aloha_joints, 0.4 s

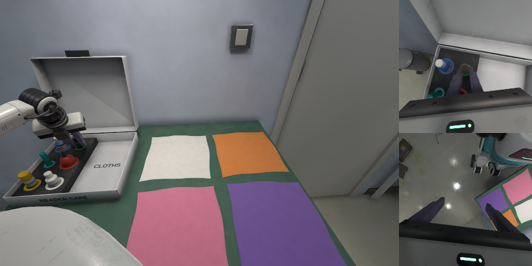R joints -10 146 44 80 146 -114 31, 345 -274 472, 0 0 -100, 0 100 0, 128. L joints 115 117 -111 94 -119 73 44, 267 755 56, 21 40 -89, 89 -46 0, 20. Torso joints 311. Base. Head 38 36. Camera 139 54 496, 64 50 -59, 61 -79 0
[2.011, 2.042, -1.932, 1.645, -2.081, 1.272, 0.762, 0.16, -0.173, 2.551, 0.775, 1.388, 2.547, -1.987, 0.541, 1.00, 0.311, 0.000, 0.000, 0.000, 0.662, 0.628]

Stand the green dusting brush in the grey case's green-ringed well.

[2.010, 2.042, -1.931, 1.645, -2.081, 1.272, 0.762, 0.32, -0.173, 2.551, 0.775, 1.388, 2.547, -1.987, 0.541, 1.00, 0.311, 0.000, 0.000, 0.000, 0.659, 0.627]
